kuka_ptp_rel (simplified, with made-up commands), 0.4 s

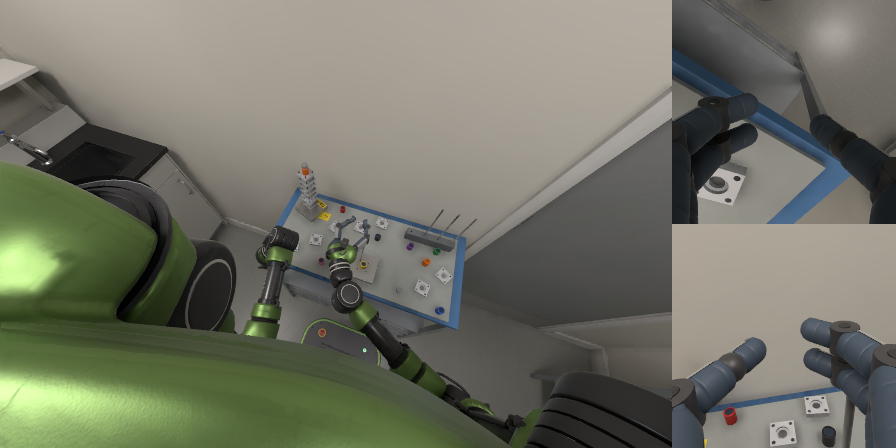R joints -62 -13 109 101 30 -13, 450 79 289, 99 -14 0, -14 -99 1, 24, tips 0 -21 146, 12 20 147, -12 21 146. L joints 14 -21 114 -39 -103 -80, 282 340 59, 0 0 -100, -50 87 0, 35, tips 0 27 145, 12 -25 147, -12 -25 147. Torso joints 772. Base. Camera 92 23 911, 46 17 -87, 34 -94 0

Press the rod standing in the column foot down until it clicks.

R: PTP_REL {A1 0.40, A2 -0.92, A3 4.38, A4 5.84, A5 0.30, A6 -6.76}
R: GRIP(24.2)
R: SET_middle({middle_x 0.0, middle_y -0.9, middle_z 0.2})
L: PTP_REL {A1 0.00, A2 -0.10, A3 0.15, A4 0.00, A5 -0.01, A6 -0.01}
L: GRIP(35.5)
